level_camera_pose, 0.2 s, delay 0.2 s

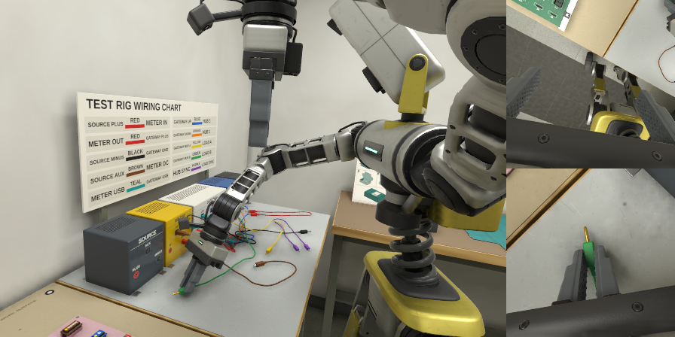R -132 428 635, -39 86 -32, -63 0 78, 11. L 12 30 394, 0 100 0, 7 0 100, 110. Base. Camera 453, 1 20 98, 100 -6 0
R467607409461586468437500578011 L503508348500600500507500600110 B500500500

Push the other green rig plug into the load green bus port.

R468589412460586469438500578000
